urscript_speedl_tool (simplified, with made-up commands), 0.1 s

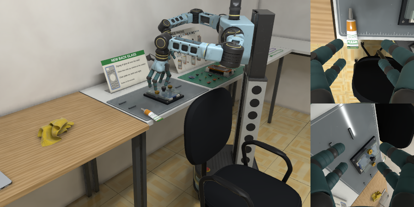R 119 504 1816, 27 70 -66, 29 -71 -64, 52, tips 18 -34 131, 19 34 131, -19 34 131, -19 -34 131. L 14 515 1317, -11 99 10, 67 0 74, 57, tips 18 36 131, 19 -37 131, -19 -37 131, -19 37 131. Base. Camera 685, 0 43 90, 100 0 0

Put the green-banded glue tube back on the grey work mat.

halt
